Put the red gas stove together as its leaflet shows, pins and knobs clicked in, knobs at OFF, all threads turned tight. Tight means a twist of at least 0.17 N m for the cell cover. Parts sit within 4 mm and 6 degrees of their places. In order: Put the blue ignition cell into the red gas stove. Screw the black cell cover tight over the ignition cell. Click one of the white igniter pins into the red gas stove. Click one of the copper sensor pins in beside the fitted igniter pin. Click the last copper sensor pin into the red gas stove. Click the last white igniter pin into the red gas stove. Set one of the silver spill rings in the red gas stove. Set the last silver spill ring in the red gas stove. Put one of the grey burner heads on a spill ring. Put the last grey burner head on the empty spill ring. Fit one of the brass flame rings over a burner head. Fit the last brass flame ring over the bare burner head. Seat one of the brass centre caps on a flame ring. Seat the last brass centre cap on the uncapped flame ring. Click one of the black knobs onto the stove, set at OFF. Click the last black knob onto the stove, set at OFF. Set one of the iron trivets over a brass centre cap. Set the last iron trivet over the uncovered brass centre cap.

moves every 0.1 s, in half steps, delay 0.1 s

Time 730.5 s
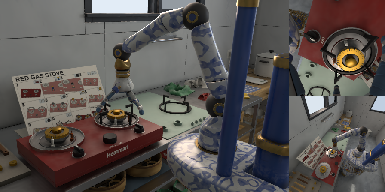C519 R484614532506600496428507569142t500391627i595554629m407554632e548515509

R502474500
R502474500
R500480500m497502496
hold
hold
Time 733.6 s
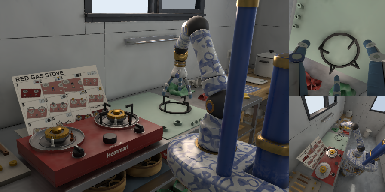C519 R552621624500600498427502569142t500418646i571541647m429541646e557530551

R506522509
R500512500
hold
hold
R500500498
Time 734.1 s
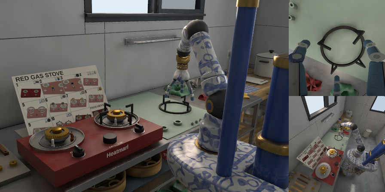C519 R554625627500600498427501569142t500418646i571541647m429541646e557531553

R500502498
R498512498
R498522500
R498528500
R500528500
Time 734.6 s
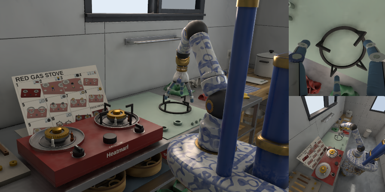C519 R553629627500600498427501569142t500418646i571541647m429541646e557533554

R500522500
R500514500
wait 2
R500500500
hold
Rt500506501
Rt500515503
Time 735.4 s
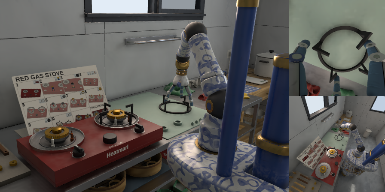C519 R553633627500600498427501569142t500418646i571541647m429541646e556534555

Rt500537507
Rt500540505
R498500500t500547501
Rt500547498
Rt500547497i499493502
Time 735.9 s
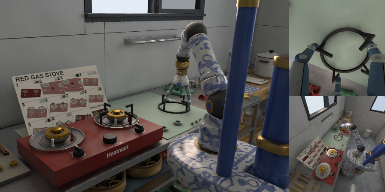C519 R554633627501600498427502569139t500441653i571549644m429549644e556534556

Rt500547495m501490503
Rt500547493
Rt500548492
Rt500547492
hold
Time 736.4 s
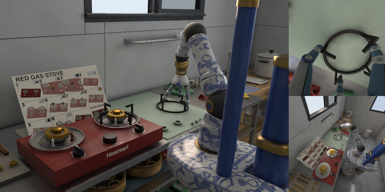C519 R553633626501600497427503569139t500449655i572556642m429556642e556534556

hold
R500490502
R500474502
R500448500
R497426496
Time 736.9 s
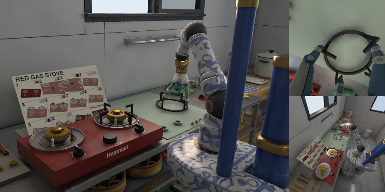C519 R553627627501600498427502569139t500451656i572557642m429557642e557532554

R490408490
R480400477
R464408458
R451426440
R438446428
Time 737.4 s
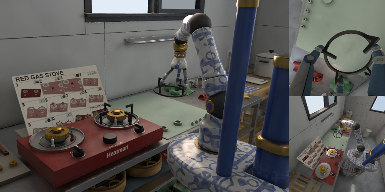C519 R548606620501600498427502569139t500451656i572558641m428557642e558525544

R435464420
R430478417
R430486415
R430490415
R430490415
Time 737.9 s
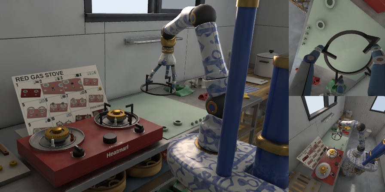C519 R530599598501600499427502569139t500451656i572558641m428557641e558516527

R430490415
R430490415
R430490417
R432490417
R430490415
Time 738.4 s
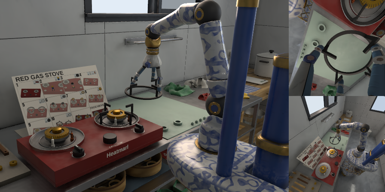C519 R509597572502600499427502569139t500451656i572558641m428558641e560512514

R430490417
R430490417
R432490417
R432488415
R430490415
